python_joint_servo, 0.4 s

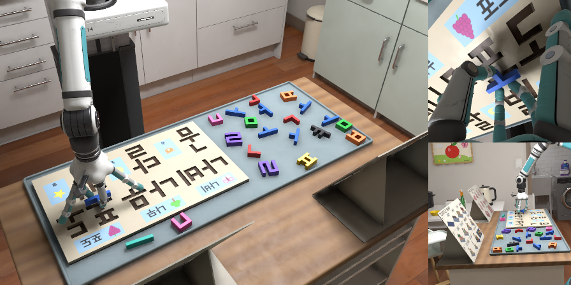R joints 18 56 89 1 35 155, 609 -181 852, 0 1 -100, -99 -11 0, 32, tips 0 -24 147, 106 -34 136, 14 19 147, -14 19 147, -104 -34 137. Torso joints 785. Base. Camera 1432 -268 1698, -68 35 -65, 45 89 1
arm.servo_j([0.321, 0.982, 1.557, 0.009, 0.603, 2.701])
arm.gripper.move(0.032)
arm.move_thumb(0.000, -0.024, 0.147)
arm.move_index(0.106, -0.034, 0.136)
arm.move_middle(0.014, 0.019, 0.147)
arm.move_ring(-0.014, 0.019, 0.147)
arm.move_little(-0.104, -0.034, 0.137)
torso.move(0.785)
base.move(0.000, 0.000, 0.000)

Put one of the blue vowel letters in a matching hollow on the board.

arm.servo_j([0.320, 0.999, 1.548, -0.007, 0.590, 2.719])
arm.gripper.move(0.028)
arm.move_thumb(0.000, -0.021, 0.145)
arm.move_index(0.109, -0.035, 0.133)
arm.move_middle(0.014, 0.018, 0.146)
arm.move_ring(-0.014, 0.016, 0.146)
arm.move_little(-0.109, -0.036, 0.132)
